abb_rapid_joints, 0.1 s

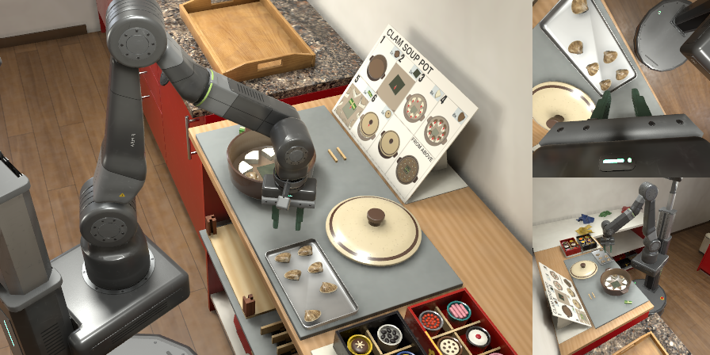R joints 32 20 103 1 57 -73, 345 -255 130, 1 1 -100, -65 76 0, 38. Torso joints 441. Base. Camera -408 -944 1179, 52 53 -67, 72 -69 2
MoveAbsJ [32.3,20.3,102.7,0.7,56.9,-73.4], vmax, fine, tool0;
g_MoveTo 37.6;
Set_torso [440.9];
Set_base [0.0,0.0,0.0];

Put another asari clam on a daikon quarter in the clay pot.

MoveAbsJ [41.0,24.0,100.3,0.2,55.5,-77.4], vmax, fine, tool0;
Set_base [-0.1,0.0,0.0];
